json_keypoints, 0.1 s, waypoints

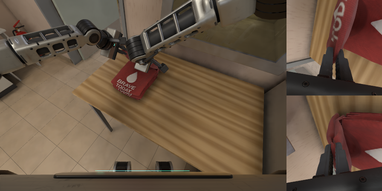R 546 -34 900, 64 -24 -73, -64 36 -68, 7. L 615 91 900, 54 -42 -72, -64 36 -68, 7. Base. Head 0 56. Camera 111 0 1261, 56 0 -83, 0 -100 0
{"right": {"points": [468.3, -5.7, 987.4, 554.2, -39.1, 909.4, 537.1, -29.6, 891.1]}, "left": {"points": [550.2, 142.2, 987.4, 606.8, 96.2, 891.1, 624.1, 86.5, 909.7]}, "base": [0.0, 0.0, 0.000], "head": [0.000, 0.979]}

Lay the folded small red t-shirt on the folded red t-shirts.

{"right": {"points": [466.0, -3.9, 985.0, 549.2, -36.2, 903.7, 532.1, -26.6, 886.6]}, "left": {"points": [547.8, 143.9, 984.4, 601.3, 98.9, 885.9, 618.9, 89.0, 903.6]}, "head": [-0.003, 0.977]}
